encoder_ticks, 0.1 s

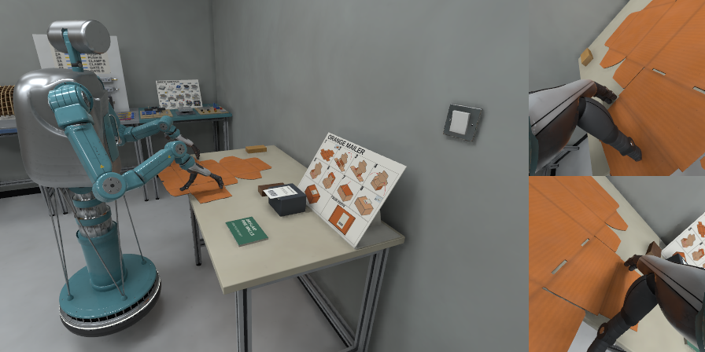R joints 19 26 -25 112 13 -80 31, 472 -209 798, -7 0 -100, 100 2 -7, 96, tips 15 -37 106, 21 130 107, 4 131 108. L joints 15 25 -20 113 12 -80 28, 468 231 798, -6 0 -100, -100 -2 6, 96, tips 15 12 123, 21 -106 124, 4 -108 125. Torso joints 300. Base. Camera 309 -1383 1366, 33 86 -40, 93 -36 1
2264,2346,1760,3319,2196,1133,2400,96,15,-37,106,21,130,107,4,131,108,2221,2337,1825,3337,2188,1136,2369,96,15,12,123,21,-106,124,4,-108,125,300,0,0,2048

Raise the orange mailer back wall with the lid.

2327,2312,1747,3219,2199,1164,2377,96,15,-37,106,21,131,106,4,130,108,2221,2337,1825,3337,2189,1135,2369,96,15,11,123,21,-106,124,4,-107,125,300,0,0,2048
